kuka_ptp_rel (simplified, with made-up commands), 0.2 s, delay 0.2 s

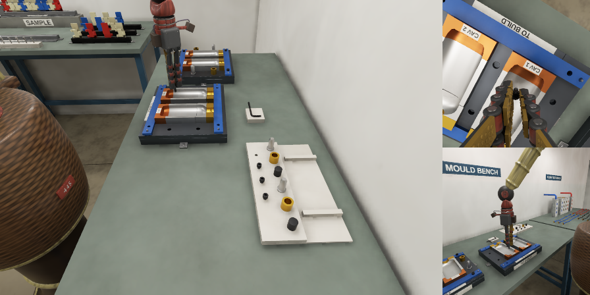R joints -49 17 37 91 -1 35 -168, 394 411 108, 1 -2 -100, -62 78 -2, 9. Torso joints 319. Camera 629 -333 481, -7 74 -67, 100 9 -1

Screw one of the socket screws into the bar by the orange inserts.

PTP_REL {A1 -2.88, A2 0.95, A3 0.01, A4 -0.79, A5 0.23, A6 -0.20, A7 0.03}
GRIP(0.0)
